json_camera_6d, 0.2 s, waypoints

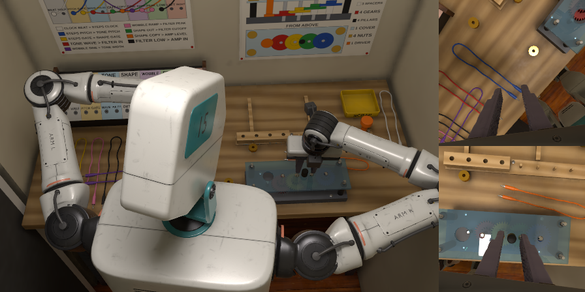R 237 60 1248, 4 39 92, 100 2 -5, 30. L -73 32 1234, 3 57 82, 75 53 -40, 36. Base. Camera 1178, -3 -57 -82
{"right": {"position": [0.237, 0.060, 1.248], "rotation": [0.042, -0.921, 0.388, 0.998, 0.023, -0.054], "gripper": 0.030}, "left": {"position": [-0.073, 0.032, 1.234], "rotation": [0.664, -0.626, 0.408, 0.747, 0.533, -0.398], "gripper": 0.036}, "base": [0.000, 0.000, 0.000]}

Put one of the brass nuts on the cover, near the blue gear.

{"right": {"position": [0.224, 0.042, 1.245], "rotation": [0.043, -0.913, 0.405, 0.998, 0.023, -0.054], "gripper": 0.030}, "left": {"position": [-0.073, 0.032, 1.234], "rotation": [0.664, -0.628, 0.407, 0.747, 0.532, -0.398], "gripper": 0.036}, "base": [0.000, 0.000, 0.000]}
